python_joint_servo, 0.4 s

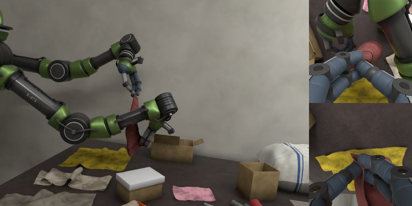R joints 25 46 69 57 -106 141, 653 -346 111, -21 40 -89, -71 -69 -14, 0, tips 0 -6 147, 12 5 148, -12 7 148. L joints -39 77 44 51 -111 76, 588 -336 327, 17 -42 -89, -92 -38 1, 0, tips 0 1 144, 12 -5 148, -12 0 146. Torso joints 346. Camera 80 -1264 444, 55 83 -14, 84 -54 8
right.servo_j([0.431, 0.803, 1.198, 0.990, -1.858, 2.454])
right.gripper.move(0.000)
right.move_thumb(0.000, -0.006, 0.147)
right.move_index(0.012, 0.005, 0.148)
right.move_middle(-0.012, 0.007, 0.148)
left.servo_j([-0.685, 1.351, 0.765, 0.898, -1.933, 1.323])
left.gripper.move(0.000)
left.move_thumb(0.000, 0.001, 0.144)
left.move_index(0.012, -0.005, 0.148)
left.move_middle(-0.012, 0.000, 0.146)
torso.move(0.346)

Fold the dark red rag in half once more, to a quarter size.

right.servo_j([0.405, 0.896, 1.175, 0.760, -1.778, 2.264])
right.move_thumb(0.000, 0.007, 0.141)
right.move_index(0.012, -0.006, 0.143)
right.move_middle(-0.012, -0.002, 0.144)
left.servo_j([-0.682, 1.307, 0.824, 0.861, -1.904, 1.410])
left.move_thumb(0.000, -0.019, 0.132)
left.move_index(0.012, 0.016, 0.136)
left.move_middle(-0.012, 0.017, 0.136)
